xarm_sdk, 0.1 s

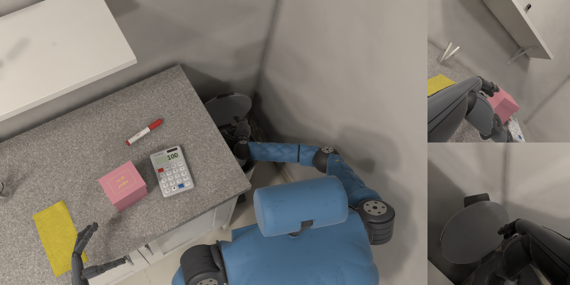R 697 -14 522, 42 37 -83, 61 -79 -5, 96, tips 17 -13 122, 29 106 123, 6 107 125, -18 107 121. L 269 482 976, 45 -89 -11, -89 -44 -12, 96, tips 17 13 122, 29 -106 123, 6 -107 125, -18 -107 121. Camera 26 297 2154, 36 -13 -92, -26 -96 4
right.set_servo_cartesian([697.3, -14.5, 521.5, -176.8, -34.3, 35.8])
right.set_gripper_position(850)
right.move_thumb(17.2, -13.1, 121.8)
right.move_index(29.0, 105.9, 123.5)
right.move_middle(5.6, 107.3, 124.9)
right.move_ring(-18.0, 106.8, 121.3)
left.set_servo_cartesian([268.6, 481.7, 975.9, -132.2, -80.6, -111.2])
left.set_gripper_position(850)
left.move_thumb(16.9, 12.6, 122.0)
left.move_index(29.1, -106.0, 123.5)
left.move_middle(5.6, -106.9, 124.6)
left.move_ring(-18.0, -107.0, 121.0)

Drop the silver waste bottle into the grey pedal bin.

right.set_servo_cartesian([697.6, -15.2, 520.0, -176.8, -34.3, 35.8])
right.move_thumb(17.4, -12.7, 121.9)
right.move_index(29.1, 105.9, 123.8)
right.move_middle(5.6, 107.5, 124.8)
left.set_servo_cartesian([268.7, 481.8, 975.9, -132.2, -80.6, -111.1])
